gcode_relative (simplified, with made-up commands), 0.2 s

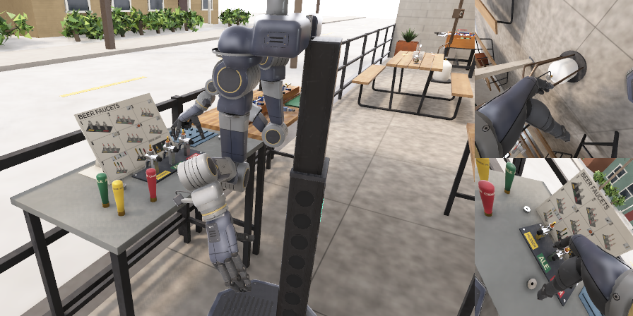R 397 -155 159, -2 -1 -100, 95 31 -2, 96, tips 15 -12 123, 24 101 126, 6 106 125, -10 40 66, -22 39 59. L -31 466 137, -58 -43 -69, 5 -87 50, 96, tips 15 12 123, 21 -106 124, 4 -106 125, -13 -107 122, -28 -104 102. Base. Camera -190 1065 682, 27 -87 -42, -95 -30 3

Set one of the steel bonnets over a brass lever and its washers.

T1 G91 G1 X-0.4 Y0.1 Z0.2
T2 G91 G1 X-0.4 Y0.7 Z0.3
M100 (base) -8.4 13.4 0.0
